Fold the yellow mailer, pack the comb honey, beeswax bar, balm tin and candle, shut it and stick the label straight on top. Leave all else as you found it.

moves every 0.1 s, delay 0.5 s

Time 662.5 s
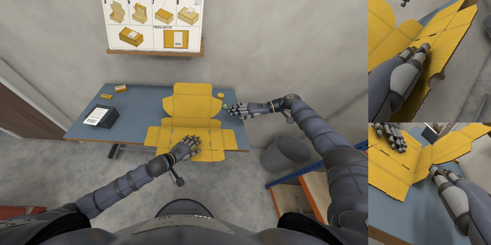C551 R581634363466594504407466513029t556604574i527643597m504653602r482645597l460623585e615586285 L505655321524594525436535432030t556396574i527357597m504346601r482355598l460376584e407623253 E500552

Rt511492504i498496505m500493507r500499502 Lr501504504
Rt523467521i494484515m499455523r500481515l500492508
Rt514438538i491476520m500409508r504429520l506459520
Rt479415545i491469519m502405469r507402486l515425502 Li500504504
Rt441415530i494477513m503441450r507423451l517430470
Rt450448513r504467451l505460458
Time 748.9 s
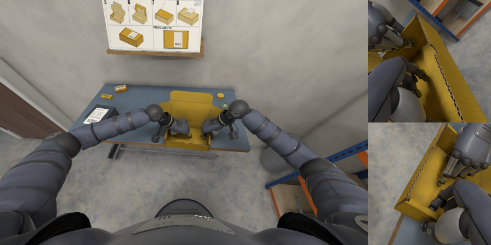C551 R532634335509600499402509518000t516541623i516562623m506546562r490543556l478542551e607600281 L497640341502598517400501509049t513497624i515409626m506456573r490460565l478461559e403589300 E500552

R502520501t501516493i501496498
R503523500498501502500i501496499
hold
R504520500i500499500m500499502 Lt503504500i501498500
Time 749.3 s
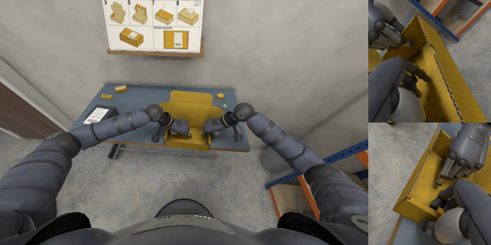C551 R532635335503600502402503518000t516539623i516561623m506546561r490543556l478542551e608601279 L497640341502598518400501509049t513496624i514409626m506456573r490460565l478461559e403589301 E500552

R504516500
R504513500497500500500
R503513500
hold
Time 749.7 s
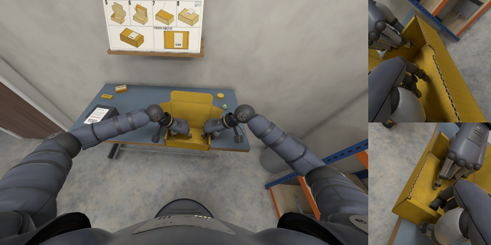C551 R531635336500600503402500519000t516537624i517558622m506546561r490543556l478542551e609602278 L497640342502598518400501509049t512496624i514408626m506456573r490460565l478461559e403589301 E500552

hold
R501507500 L498507502
R499503502 L498503505499499500500
R500502513 L500502515
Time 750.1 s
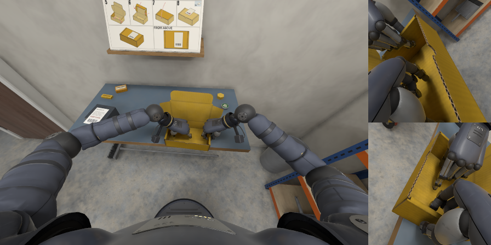C551 R531635335500600502402500518000t516538623i517559622m506547561r490543556l478542551e609601278 L497640341502598518400501509049t512496624i514408626m506456573r490460565l478461559e403589301 E500552

R502502526 L502502526
R504502532t502520493i501494498 L503502531
R505503533 L504502532
R505503532 L504502532t500499500i500502500m500500499r500500499
R505503532t501519493i500493498 L504502531t500498501l501500499
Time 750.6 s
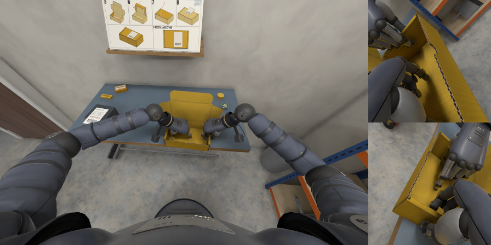C551 R531635338501600501402501518000t516540623i517560622m506547562r490543556l478542551e608601279 L497640345502598517400500509053t515499624i515407626m506456573r490460565l478461559e404589301 E500552

R505503532 L504502531m500500498r500499498e520494512
R504503530 L504503530t500498500
R503503519 L502506519t500496500i500502500
R502503508 L500509507t500492500i500506500m500500498r499500498l500500498
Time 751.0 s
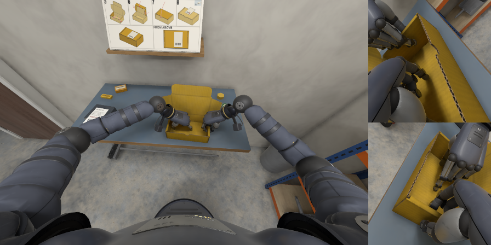C551 R533635350501600501402500518000t516541624i517560622m506547562r490543556l478542551e603600286 L498640356502599517400500509054t515500624i515406626m506456573r490460565l478461559e411588306 E500552

L499510502t500493501i500504501m500500497r499500497
Ri501492497 Lt500495501i500503501m500500497l500500498
Rt501517493 Lt500496500i500501500
Lt500497501m500500501r500499500
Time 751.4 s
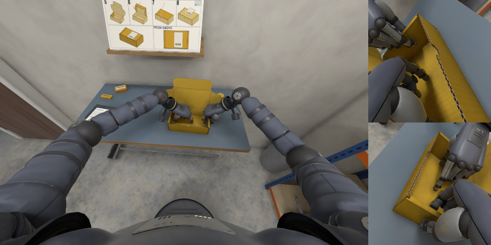C551 R534635361500600500402500518000t516541624i516561623m506546563r490543556l478542551e598598292 L500640367502599517400501509054t515501624i515408626m506456571r491459563l479460557e419586310 E500552

R500502502 Lt499495501i500502500m500500501
hold
Lt500494500m500500499
hold
Rt501515494i501493498 Lt499495500i500501500
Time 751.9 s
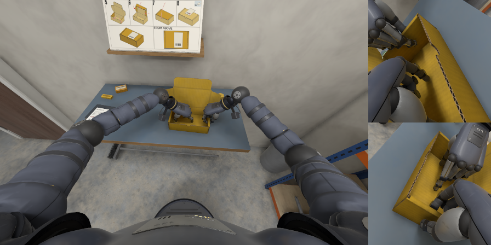C551 R535635361501600501402501518000t516541624i516561623m506546563r490543556l478542551e597598293 L500640368502598517400501509054t515501624i515409626m506456568r490459561l479460555e420586310 E500552

Rt500506498i500497499 Lt499496501i501500500
Rt500499500i500501500m500500501 Li500499500m500500501r500500501l500500501
Rt500498500i500502500m500500501 Lt500497501m500500502
Rt500497500i500503500m500501500 Lr500501502l500500502
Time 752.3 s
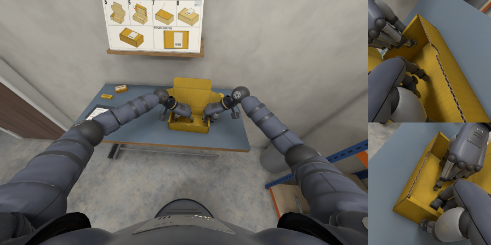C551 R534635361501600501402501519000t515541624i516561623m506546563r490543556l478542551e597598293 L500640368502598517400501509054t515501624i515409626m506456568r490459561l479460555e420586310 E500552

Rt500497499i500504500m500501500 Lt500498500i500498500m500500502
Rt500484500i499511502m500498504r500499504l501498502 Lm500500502r500501502
Rt500484500i499510502m500499506l500499503 Ll501500501
Ri499506501m500498508r500497504l501498505
Ri500500501m500497509r500499505l500499503 Lm500500501r500500501
Rm500498510r500499505 Lt499499500
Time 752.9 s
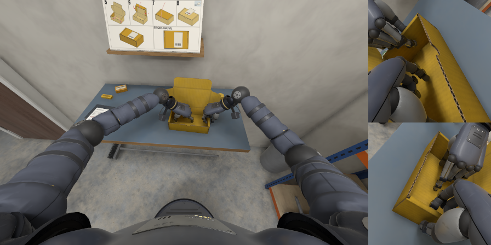C551 R534635361500600501402500519002t515538624i516564623m506547563r490543556l478542551e597598293 L500640368502598517400501508054t516501625i515409626m506456570r490459563l478460557e420586310 E500552

Rm500499510r500500504l500500502
Rm500501509 Ll500500501
Rm500503508r500500501 Lm500500501
R500507503m500504508r500500501l501500502
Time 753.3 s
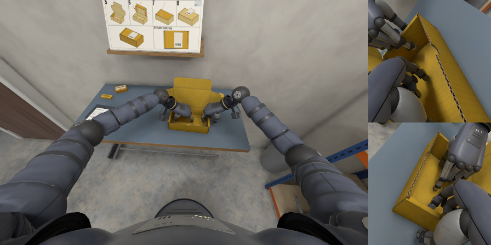C551 R534634361500600501402500519021t515522624i515573625m506543568r490540561l478540556e598598293 L500640368502598518400501509054t516501624i515409626m506456572r490460564l479460558e420586310 E500552

R500506502m499504508
R499495500m499505508
R499481497l500499501
R499472496m500502501
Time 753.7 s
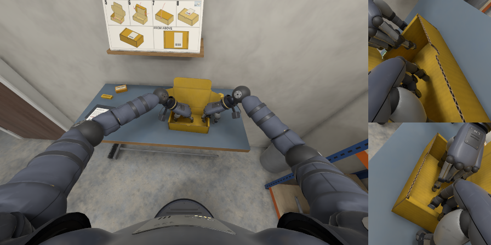C551 R535633361500600501402500519020t515522624i515572626m507541573r490540565l478540558e598598293 L500640368502598518400501508054t515501624i515409626m506456573r490460565l479461559e420586311 E500552

R501470495m500500497 L498509501
R510470495501503503500m500499496 L498496499
R523469496502506508500m500499496 L498479498
R534466495503508512500 L500465497i500499500m500500501r500500501
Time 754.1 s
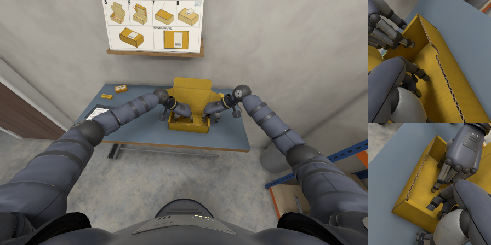C551 R534629360500600501402500519022t515522624i516572626m506545581r490540566l479539559e599597293 L500640368503598517400501508054t516502624i515409626m506456573r490460565l479460559e419586310 E500552

R540464494505509514500m500499498 L500463494
R537469494505509513500m500499498 L499470493r500500501
R519484497 L498485497l500500501
R504497500 L499497500
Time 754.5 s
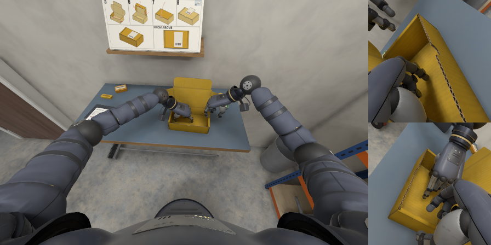C551 R539615357495600502403494523022t515522624i516572626m506545577r490540566l479539560e605593289 L500636366502599517400501508054t515500624i515407626m506456573r490460565l479460559e418585309 E500552

hold
R499501501
hold
hold
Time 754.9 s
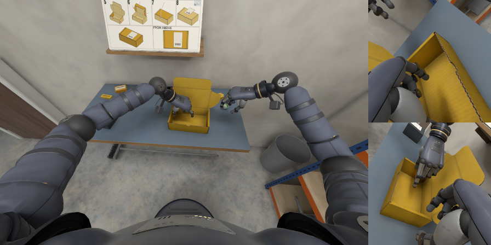C551 R552603356479597511409477533022t515522624i516572626m506544575r490540566l479539560e615591280 L499624365502598517400500508054t515500624i515406626m506456574r490460566l479461559e414580311 E500552

R515486497502504506500 L491490494500499498500
R530473495504507511500 L482481488499498497500
R536468493504508512500 L478478485499498497500t500501500
R533471493503508512500 L478478484499497496500
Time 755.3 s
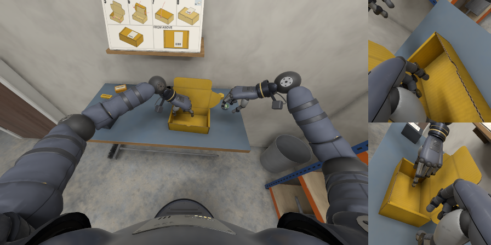C551 R552603355479597510408477533022t515522624i516572626m506544575r490540566l479539560e615591279 L499624365502599517400501509054t515500624i515406626m506456574r490460566l478461560e415580311 E500552

R520483497502505508500 L469480482498496494500
R506495500 L459481480497496492500
L454482478497496492500
L454482477497496492500
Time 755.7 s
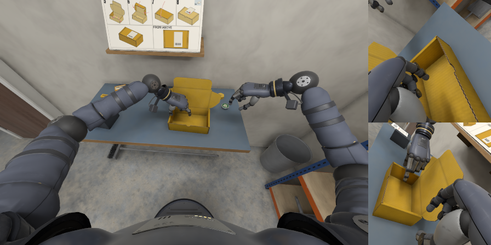C551 R564592354466592518417462540022t515522624i516572626m506544575r490540566l479539560e621589271 L492616360506598516400505506054t515501624i515406626m506456574r490460566l478461560e407579307 E500552

L456481477497496492500e461490460
L457480477496495492500e464485459
L456481477496495492500
L455482477497496491500
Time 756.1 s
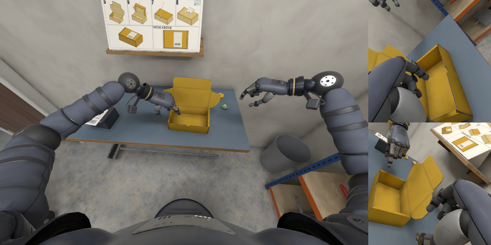C551 R567589353462590519420457542022t515522624i516572626m506544575r490540566l479539560e624588267 L477609351515598514401515500055t515501624i515406626m506456574r490460566l478461560e389578295 E500552

L455482477497496491500
L456481477497495492500
L456481477497496492500
L459483479497496492500
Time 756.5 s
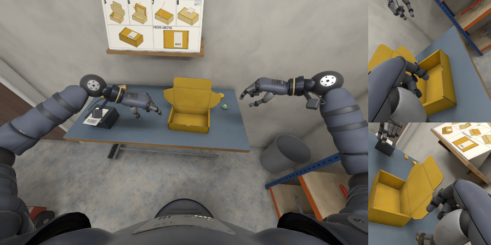C551 R567589353462591519420458542022t515522624i516572626m506544575r490540566l479539560e623588267 L458600341526596511404527491055t515501624i515406626m506456574r490460566l478461560e373572276 E500552

R500500500 L475489488
hold
hold
L501501501499500500500
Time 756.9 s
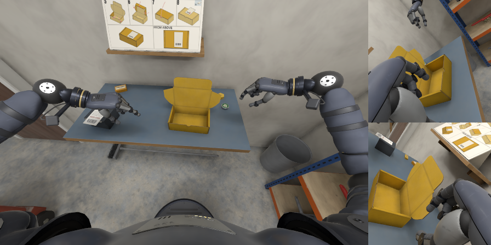C551 R567589353462591519420458542022t515522624i516572626m506544575r490540566l479539560e623589267 L436590330539592510410540483055t515501624i515406626m506456574r490460566l478461560e363561255 E500552

hold
hold
R500499499 L500500498
R500499498 L500500498
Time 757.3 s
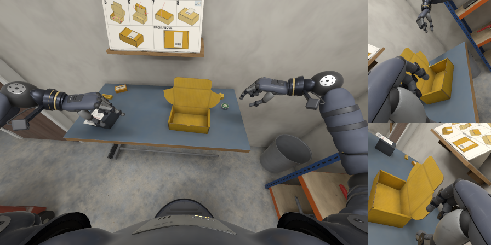C551 R567589353462591519420458542022t515522624i516572626m506544575r490540566l479539560e623589267 L432589328541591510411542481055t515501624i515406626m506456574r490460566l478461560e362555249 E500552

R500499498 L500500498
hold
hold
L499500500
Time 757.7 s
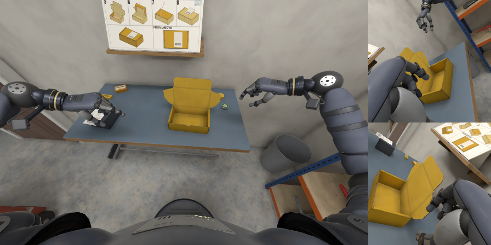C551 R567589353462591519420458542022t515522624i516572626m506544575r490540566l479539560e624588267 L432589327541591509411542481055t515501624i515406626m506456574r490460566l478461560e362555249 E500552

L499501500
R500505500e500505499 L500505500e500504500
R500512500e500512499 L500512500e500512500
R500520500e500518499 L500519500e500517500
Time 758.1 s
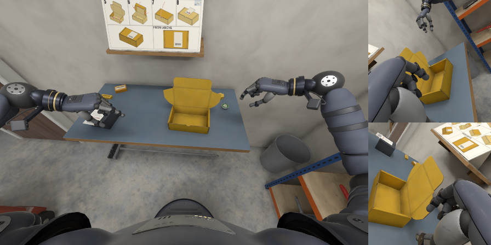C551 R567588353462591519420458542022t515522624i516572626m506544575r490540566l479539560e624588267 L432589327541591509411542481055t515501624i515406626m506456574r490460566l478461560e362554248 E500552

R500525500e500521498 L500525500e500519500
R500522500e500521499 L500522500e500520500
R500520500e500521500 L500520500e500520500
R500520500e500521500 L500520500e500520500
